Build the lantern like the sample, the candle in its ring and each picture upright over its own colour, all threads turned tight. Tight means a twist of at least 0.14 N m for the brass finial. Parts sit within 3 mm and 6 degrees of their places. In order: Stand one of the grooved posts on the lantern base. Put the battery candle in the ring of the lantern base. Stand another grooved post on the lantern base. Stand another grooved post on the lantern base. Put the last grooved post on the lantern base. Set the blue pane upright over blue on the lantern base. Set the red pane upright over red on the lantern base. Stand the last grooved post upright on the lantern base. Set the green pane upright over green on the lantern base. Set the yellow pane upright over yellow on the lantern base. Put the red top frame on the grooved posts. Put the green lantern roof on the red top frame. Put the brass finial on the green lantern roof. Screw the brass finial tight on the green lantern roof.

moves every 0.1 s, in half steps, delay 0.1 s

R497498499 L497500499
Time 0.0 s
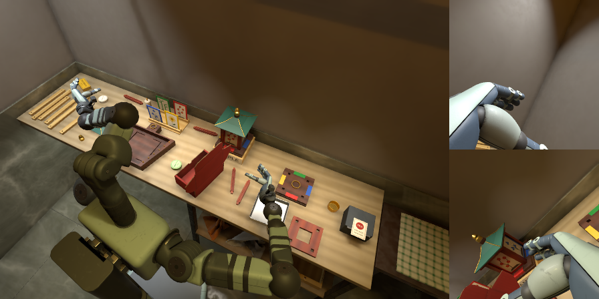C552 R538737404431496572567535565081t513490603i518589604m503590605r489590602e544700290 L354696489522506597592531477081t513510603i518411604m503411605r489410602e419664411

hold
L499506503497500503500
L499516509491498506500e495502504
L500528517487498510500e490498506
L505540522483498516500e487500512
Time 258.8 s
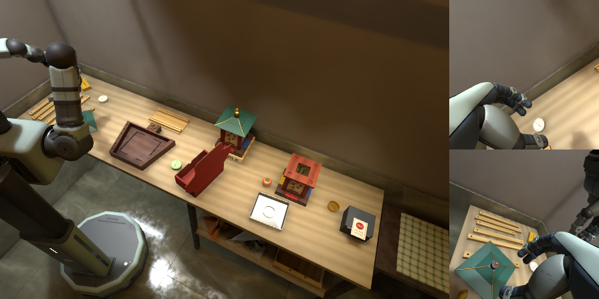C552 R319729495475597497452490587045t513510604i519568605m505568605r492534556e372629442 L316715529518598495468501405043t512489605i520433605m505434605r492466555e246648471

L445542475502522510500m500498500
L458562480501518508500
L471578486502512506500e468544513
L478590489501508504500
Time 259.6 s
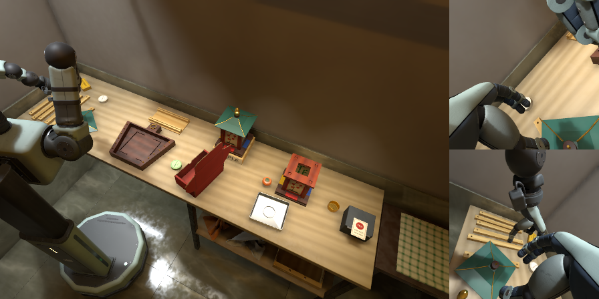C552 R319729495475597497452490587045t513510604i519568605m505568605r492534556e372630442 L300749522509599494448500415048t512491604i520431605m506431605r492466555e229664473

L487594490501506502500e497562520
L488576492
L491550495500502500500
L497526497501502502500
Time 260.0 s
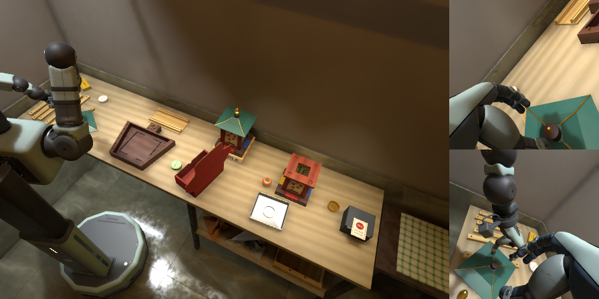C552 R319729495475597497452490587045t513510604i519568605m505568605r492534556e371629442 L297767521508600494445499417048t512491604i520431605m506431605r492466555e229676477

L500508496
hold
hold
hold
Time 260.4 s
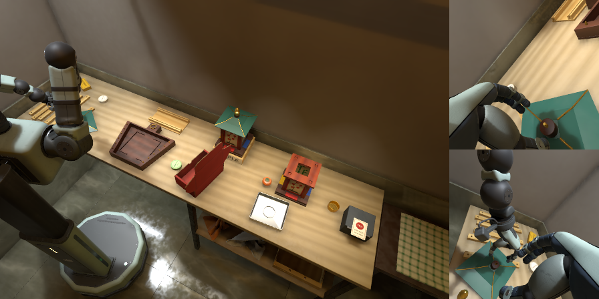C552 R319729495475597497452490587045t513510604i519568605m505568605r492534556e371629442 L296770521507600494444499417048t512491604i520431605m506431605r492466555e229678478

hold
hold
L504498499
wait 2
L501500497
L502506499
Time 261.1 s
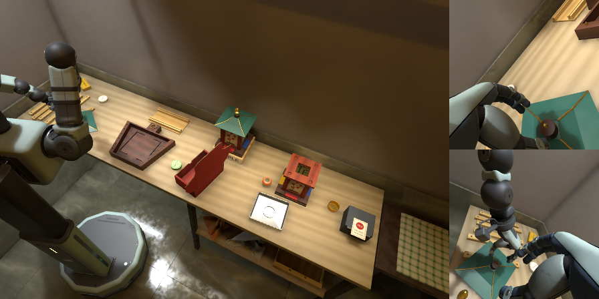C552 R319729495475597497452490587045t513510604i519568605m505568605r492534556e371629442 L297770521507600494444499417048t512491604i520431605m506431605r492466555e229678478

L503516501
L501528504
L502540506
L501540504
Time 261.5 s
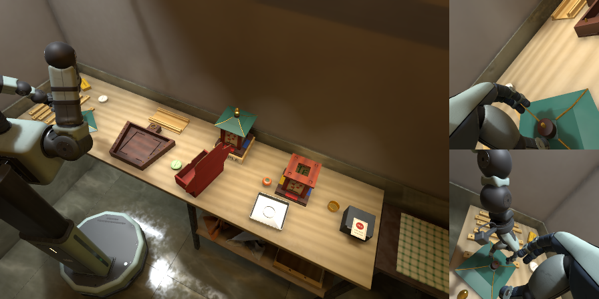C552 R319729495475597497452490587045t513510604i519568605m505568605r492534556e371629442 L297773521507600494444499417048t512491604i520431605m506431605r492466555e231680479

L502534499502500499500
L501530497
L501526497
L501514497
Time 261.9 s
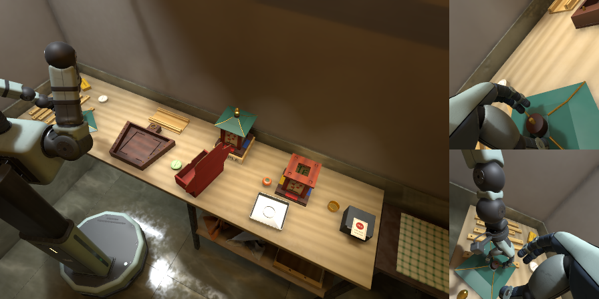C552 R319729495475597497452490587045t513510604i519568605m505568605r492534556e371629442 L297783522507600495444500417048t512491604i520431605m506431605r492466555e233686481

L501504497
hold
Lt501498500i500502500m500502500
Lt501494500i500505500m500505500
hold
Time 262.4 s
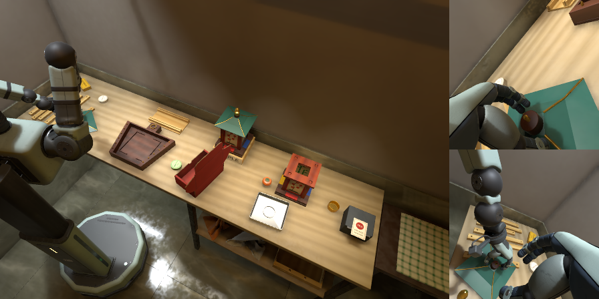C552 R319729495475597497452490587045t513510604i519568605m505568605r492534556e371629442 L297784522507600495444500417047t512491604i520431605m506431605r492466555e233687481

Lt500495500i500505500m500505500
Lt500496500i500505500m500505500
Lt500496500i500505500m500505500
Lt500496500i500504500m500505500
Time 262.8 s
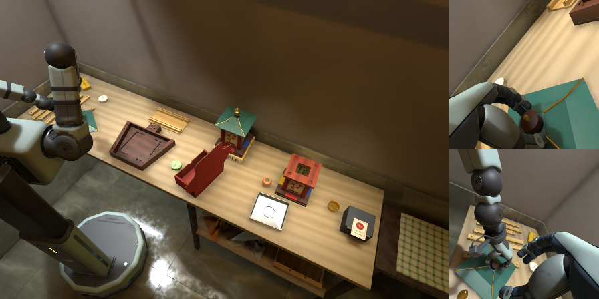C552 R319729495475597497452490587045t513510604i519568605m505568605r492534556e371629442 L297784522507600495444500417035t513485604i520437605m505437605r492466555e233687481

Lt500496500i500505500m500505500
Lt500496500i500504500m500505500
Lt500496500i500504500m500505500
Lt500496500i500505500m500505500
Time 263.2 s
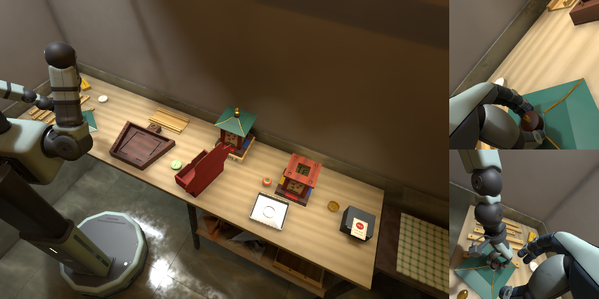C552 R319729495475597497452490587045t513510604i519568605m505568605r492534556e371629442 L297784522507600495444500417025t513481605i520443605m505443605r492466555e233687481

Lt500501500m500500499
Lt500494499i500501500m500503499
Lt501488497i500503499m499505498r500500498
L501498497t501483496i499505498m499507498
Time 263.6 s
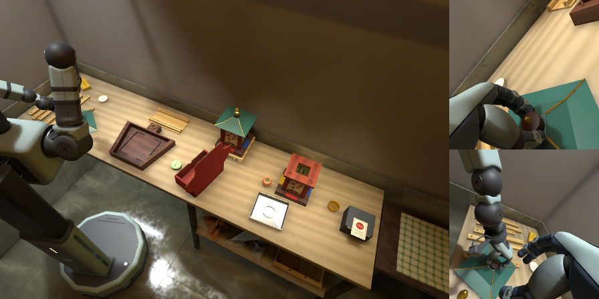C552 R319729495475597497452490587045t513510604i519568605m505568605r492534556e371629442 L297784522507600495444500417023t513480605i520445606m506444605r492466555e233687481

L501488497t501485496i499506498r500500497
L502474499t501485496i499508498m500509497
L503452503499500498500r500500498
L506430509499502498500r500500498e490466491
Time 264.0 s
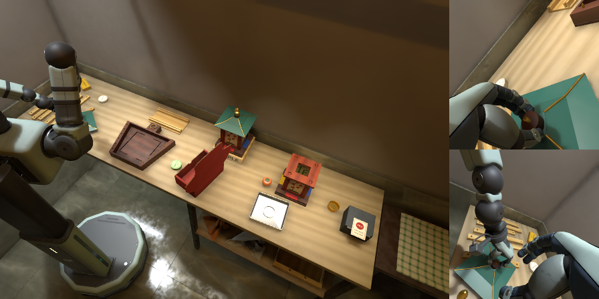C552 R319729495475597497452490587045t513510604i519568605m505568605r492534556e371629442 L297781522507600494444499417021t513478604i520445605m505445605r492466552e232683480

L511418517499504498500
R500502496 L515412526497504497500m500508497r500500498
R499512498 L516416535497506497500
R497526499501500497500 L519428536497506497500r500500498
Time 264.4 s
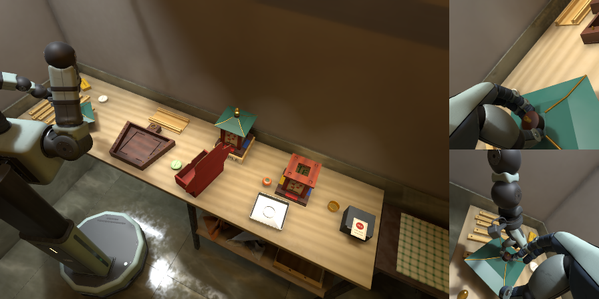C552 R319729495475597497452490587045t513510604i519568605m505568605r492534556e371629442 L299765526509599493442500418021t513479604i520445605m505445605r492466550e231676479

R491550499501498493500 L523442547496508495500
R485570500502498488500 L525458557496510495500
R482584499502498488500 L521478547498508494500r500499499
R480590499502496488500e464564560 L514492529499506496500
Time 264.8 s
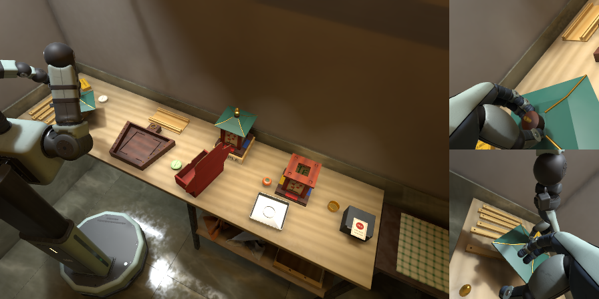C552 R317740495480598497451492587045t513510604i519568605m505568605r492534556e365635449 L303753537512599489437499422021t513479605i520445605m505445605r492466549e237671480

R482592499502496488500e477574561 L507496512
R481592497504498488500e490584562
R481592497504498488500e503594561 Lt502485496r500499499
R482590499502498488500e510600556
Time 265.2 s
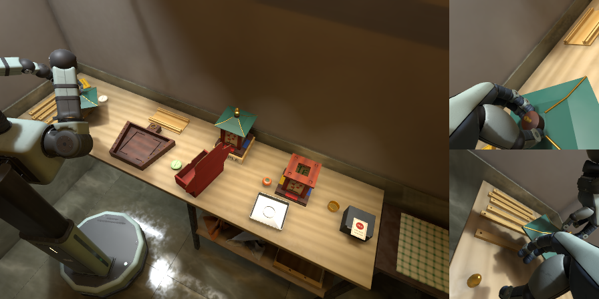C552 R312763495490600498448496585045t513511604i519568605m505568605r492534556e359656465 L305752542513598488435499424021t513479605i520445605m505445605r492465548e240672481

R483586500502498488500e505598545
R485578500503498490500e493586531
R490556497503498492500e495566519
R495532498502498495500e507546512
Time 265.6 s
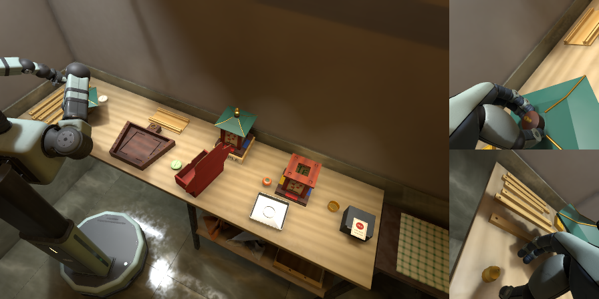C552 R309780496498600499446500584045t513511604i519568605m505568605r492534556e359671472 L305752542513598488435499424021t513479605i520445605m505445605r492464547e240672482

R499514498
hold
hold
hold
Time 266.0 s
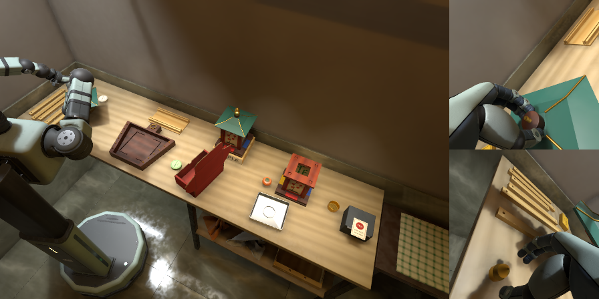C552 R308785496500600500446500584045t513511604i519568605m505568605r492534556e360677473 L305752541513598488435499424021t513479605i520445605m505445605r492464547e240672481

R499504498
R498514501
R495526504
R494534507e503546507
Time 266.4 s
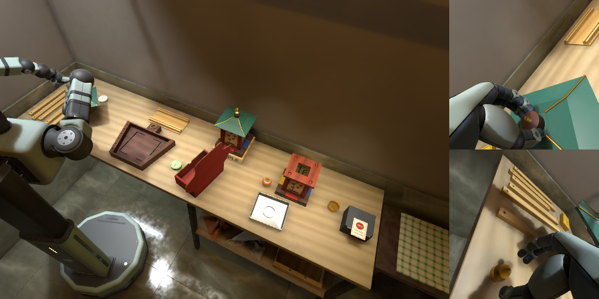C552 R308787496500600500445500584045t513511604i519568605m505568605r492534556e359678473 L305752541513598488435499424021t513479605i520445605m505445605r492464547e240672481

R495538504e512554508
R499536503e507548506
R500530500e503534501
R501524497
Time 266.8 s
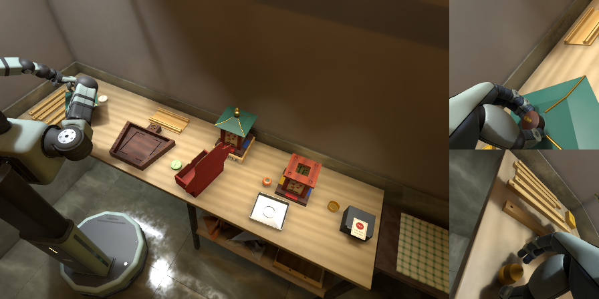C552 R306795498500600500445500584045t513511604i519568605m505568605r492534556e360688475 L305752542513598488435499424021t513479605i520445605m505445605r492464547e240672481

R501514497
hold
hold
Rt500502500i500498500m500498500
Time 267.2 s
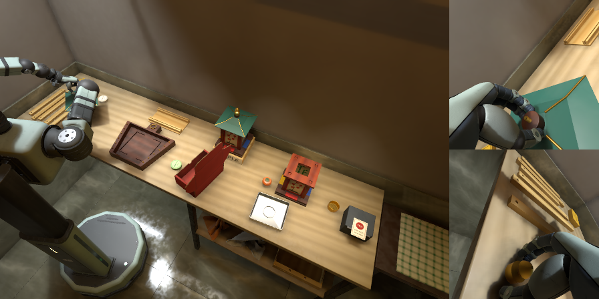C552 R306799498500600500445500584045t513511604i519568605m505568605r492534556e360691475 L305752541513598488435499424021t513479605i520445605m505445605r492464547e240672481

Rt500505500i500495500m500495500
Rm500495500
Rt500505500i500495500m500495500
Rt500504500i500495500m500495500
Rt500504500i500495500m500495500
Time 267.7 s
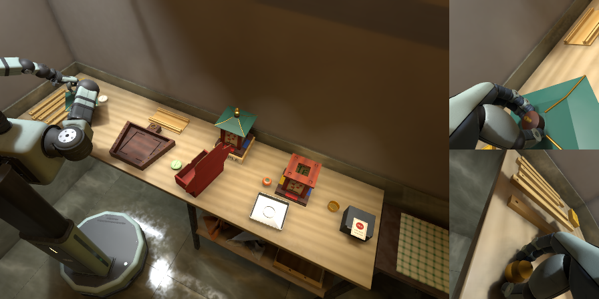C552 R306799498500600500445500584033t513516605i519562605m505562605r492534556e360691475 L305752541513598488435499424021t513479605i520445605m505445605r492464547e240672481

Rt500504500i500495500m500495500
Rt500504500i500495500m500495500
Rt500504500i500495500m500495500
Rt500505500i500495500m500495500 Lt501485496i498508497
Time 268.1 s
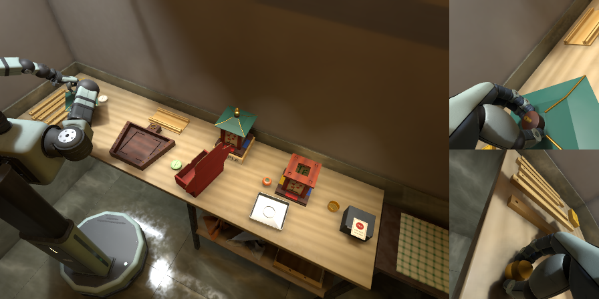C552 R306799498500600500445500584024t513520605i519556605m505556605r492534556e360691475 L305752541513598488435499424021t513479605i520445605m505445605r492464547e240672481

Rt499500500i500494500m500494500
Rt500504499i500498499m500498499
R501500497t501511497i500497498m500497498r500500498
Rt502518495i499496498m500496497
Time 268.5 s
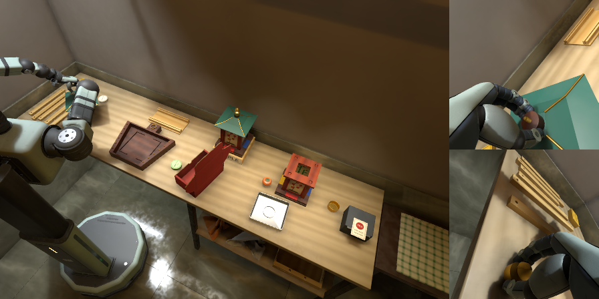C552 R306799498500600500445500584022t513519605i520553606m505553606r492534556e360691475 L305752541513598488435499424021t513479605i519445605m505445605r492464547e240672481

Ri499494498m500495497r500500497
Rt501515496i499493498m500493497
Rt501513497i499492498r500500498
Rr500500498
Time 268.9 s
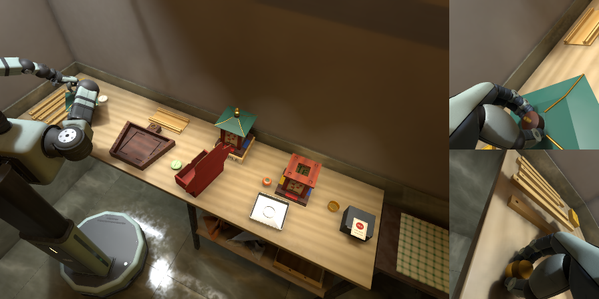C552 R306799498500600500445500584020t513522604i520554605m505554605r492534553e360691475 L305752541513598488435499424021t513479605i519445605m505445605r492464547e240673481

Rr500500498
R501496497 L501494497
R501488497t501514496r500500498 L501484497
R503474497 L501466497
R507452497 L503438497
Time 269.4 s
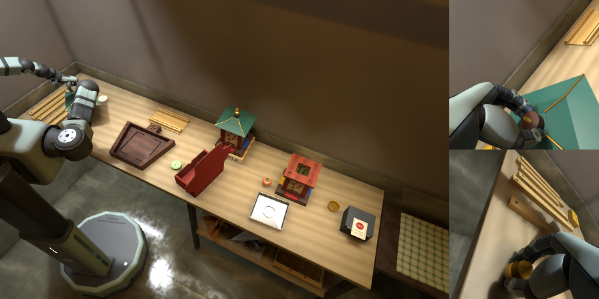C552 R306798498500600500445500584020t513522604i520554605m505554605r492534550e360691475 L305751542513598488435499424021t513479605i519445605m505445605r492464547e240672481

R515432500r500501498 L502416495
R533418502 L502402495
R544408502 L503396497e502460484
R549406504 L503394497
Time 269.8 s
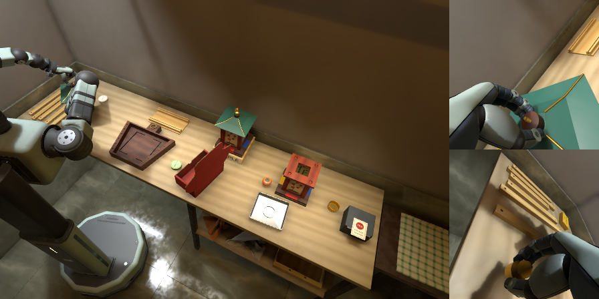C552 R310784498500600500445500584020t513522604i520554605m505554605r492535548e365678474 L305734542513598488436499424021t513479605i519445605m505445605r492464547e239663478

R550406506r500501499 L501396497
R550406506 L501400497
R549406504e562434460 L501410497
R549408504 L503432497
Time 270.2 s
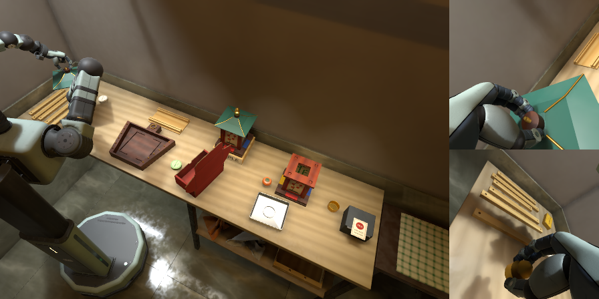C552 R322761500500600500446500584020t513522604i520554605m505554605r492536547e380656465 L305710542513598488436499424021t513479605i519445605m505445605r492464547e241651472

R549408504 L503456497
R550406506 L501480497
R547408505 Lt500485496m500507498
R545412505
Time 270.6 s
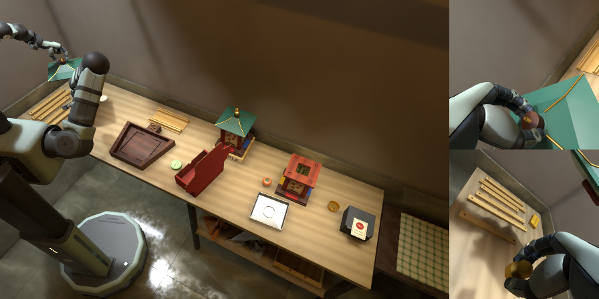C552 R333740502500600500446500584020t513522604i520554605m505554605r492536547e393643452 L305702542513598488436499423021t513479605i519445605m505445605r492464547e243649471

R543418504
R533438502
R520460501502500499500 L500496496
R509480501
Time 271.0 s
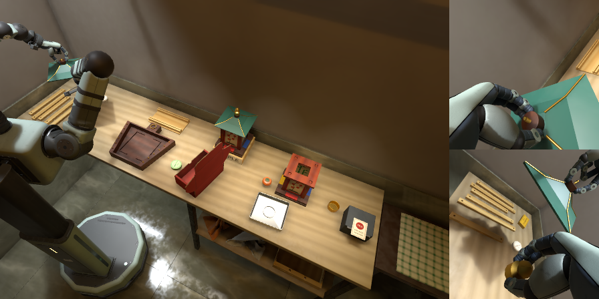C552 R340726503499600500446500584020t513522604i520554605m505554605r492536547e399638443 L305702542513598488436499424021t513479605i519445605m506445606r492464547e243649471

hold
hold
hold
hold
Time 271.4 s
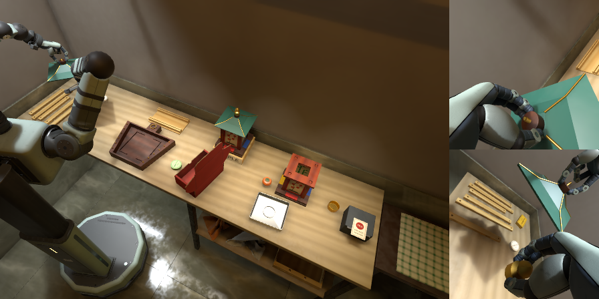C552 R341724503500600500446500584020t513522604i520554605m505554605r492536547e399637441 L305702542513598488436499424021t513479605i519445605m506445606r492464547e243649471

hold
hold
L500498494
hold
hold
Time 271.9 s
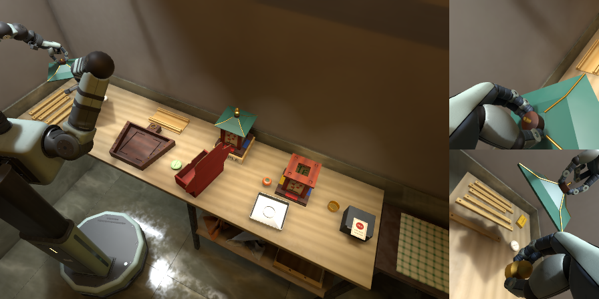C552 R341724503500600500446500584020t513522604i520554605m505554605r492536547e399637442 L305702541513598488436499424021t513479605i519445605m506445606r492464547e242649471

hold
B500498499
B499492496
B497484492
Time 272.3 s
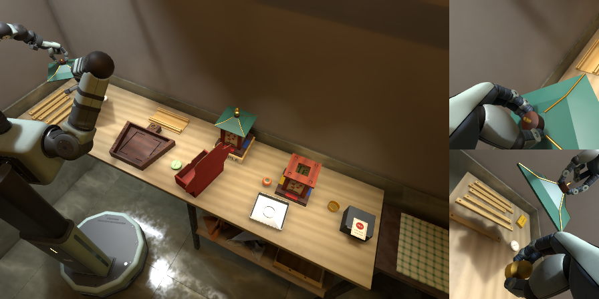C552 R342724503500600500446500584020t513522604i520554605m505554605r492536547e400637441 L305702541513598488435499424021t513479605i519445605m506445606r492464547e242649471

L509496494500500500500 B495475488
L512494493 B493466483
B491459480
B490453477
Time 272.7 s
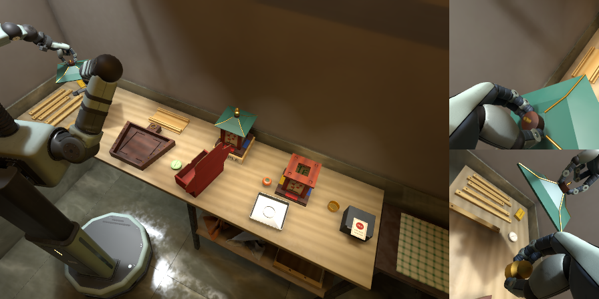C552 R355724499500600500449500586020t513522604i520554605m505554605r492536547e412637435 L320702539513598487433499426021t513479605i519445605m506445606r492464547e256649470

B490448474
B489444472
Rt502514496m499493498 B487441470
B486438469
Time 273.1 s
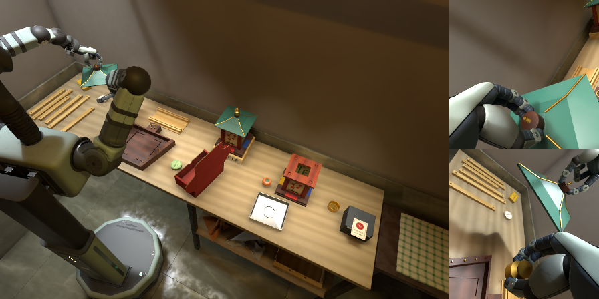C552 R386724488500600500456500590020t513522604i520554605m505554605r492536547e437637419 L355702530512598486427499432021t513479605i519445605m506445606r492464547e284649467

B486437468
B487437468
B487439469
B488442471
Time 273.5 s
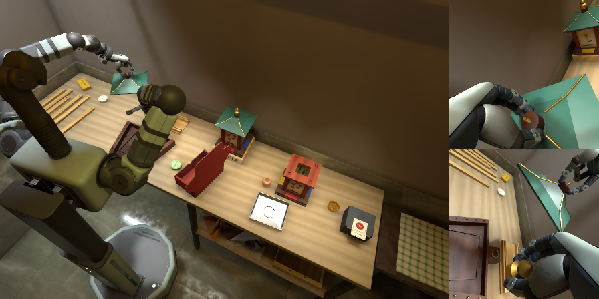C552 R427723467500600501466499594019t514522604i520554605m505554605r492536547e473637392 L401702513510598485420499440021t513479605i519445605m506445606r492464547e327649457

B489445473
B490449475
B490455478
R495498498 B492462481
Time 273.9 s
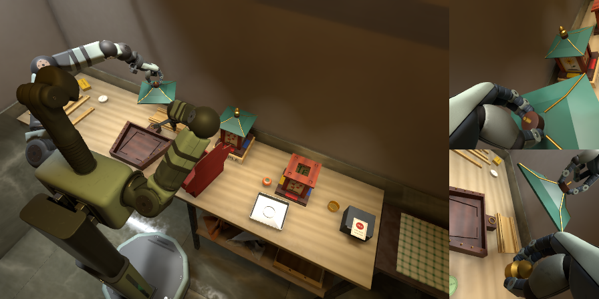C552 R453724452500600500473500596019t514522604i520554605m505554605r492536547e490637376 L430702499509598485416499446021t513479605i519445605m506445606r492464547e348649450

B494470484
L492498501 B496478488
B497486493
B499493497
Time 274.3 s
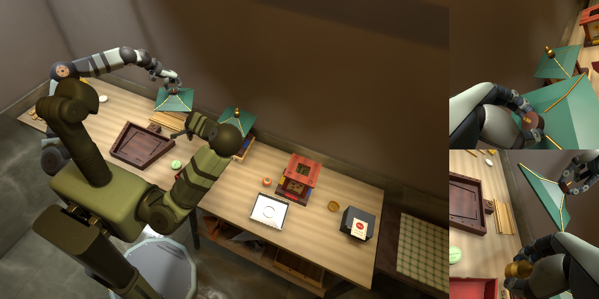C552 R470724440500600501478499598019t514522604i520554605m505554605r492536547e502637363 L450702488508598484413499450021t513479605i519445605m506445606r492464547e365649444

B501495498
B502490495
B503481491
Rt500514497m501494498 Lt502485496i499507498m500508497 B504472486
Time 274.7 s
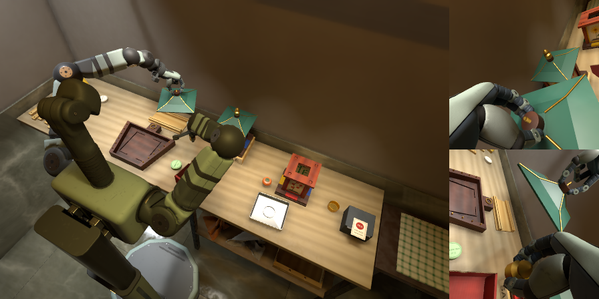C552 R473724438501600500479500598019t514522604i520554605m505554605r492536547e508637358 L453702487509598484412500452021t513479605i519445605m506445606r492464547e373649442

B506464483
B507457479
B507451476
B508447474
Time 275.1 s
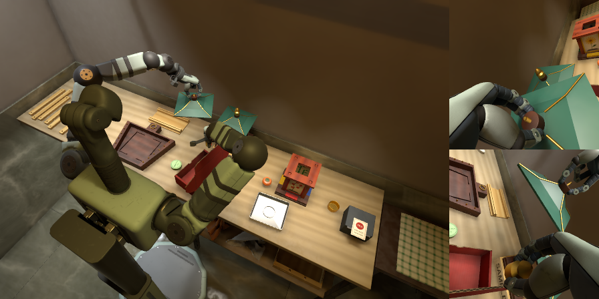C552 R493724429500600500484500599020t513522605i520554605m506554606r492536547e522637349 L476702479507598484410499456021t513479605i519445605m506445606r492464547e390649440

B509443473
B509440471
B509438469
B509437469
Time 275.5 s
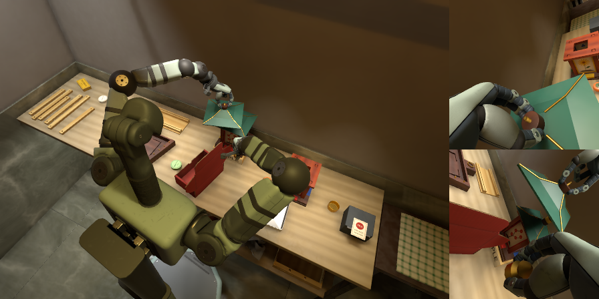C552 R524724414500600500493500600020t513522605i520554605m506554606r492536547e546637331 L510702464506598483407499464021t513479605i519445605m506445606r492464547e421649432

B509437469
B509439470
B508442471
B508445473
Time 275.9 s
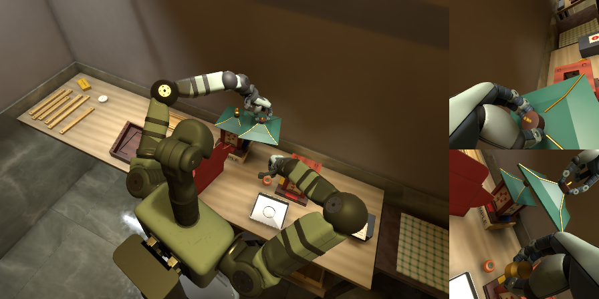C552 R561724389500600500503500600020t513522605i520554605m506554606r492536547e576637302 L554702441504598483403499474021t513479605i519445605m506445606r492464547e464649417

B508450476
B507456479
B506462481
B505469485
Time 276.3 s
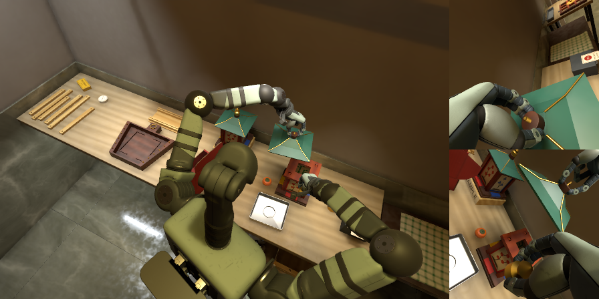C552 R583724372500600501510499600020t513522605i520554605m506554606r492536547e589637288 L578702424503598483402499480021t513479605i519445605m506445606r492464547e484649409

B504477489
B502485493
B501493496
hold
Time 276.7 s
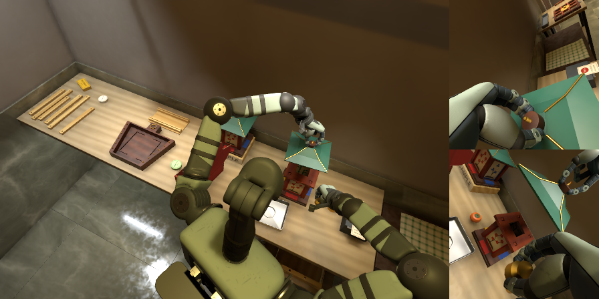C552 R594724361500600501514499599020t513522605i520554605m506554606r492536547e597637277 L592702414502598482401499484021t513479605i519445605m506445606r492464547e497649402

hold
hold
hold
hold
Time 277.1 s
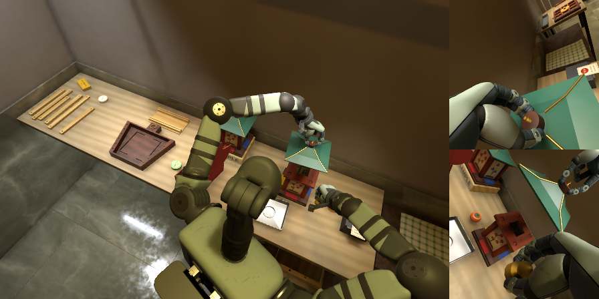C552 R593724362500600500514500599020t513522605i520554605m506554606r492536547e597637277 L591702415502598482401499484021t513479605i519445605m506445606r492464547e497649402

hold
hold
hold
L498510501
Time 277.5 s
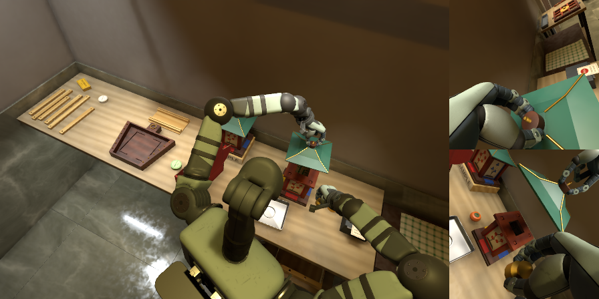C552 R594724362500600500514500599020t513522605i520554605m506554606r492536547e597637277 L592702414502598482401499484021t513479605i519445605m506445606r492464547e498649402

L504528505499502498500t500485496
L510554509499504498500
L516576513499504498500
L517590517499506498500
